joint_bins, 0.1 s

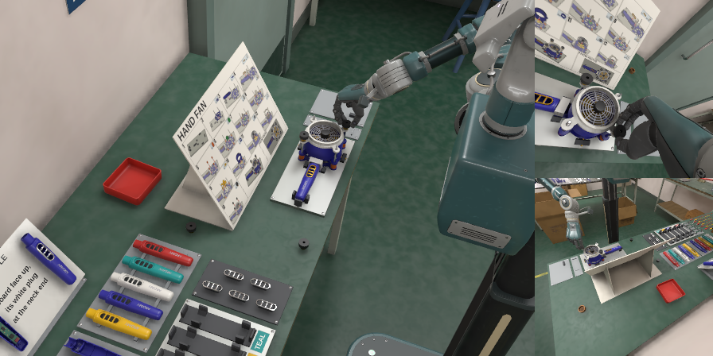R joints 68 98 -103 125 30 -45 77, 375 -408 857, -3 -2 -100, 94 -34 -2, 18, tips 12 30 124, 25 63 126, 6 63 125, -10 43 56, -22 42 51. Torso joints 712. Base. Camera 184 906 1963, 21 -66 -72, -94 -35 5

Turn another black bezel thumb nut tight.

128 128 128 128 128 128 128 52 128 128 128 128 128 128 128 129 128 128 128 128 128 128 128 128 128 128 128
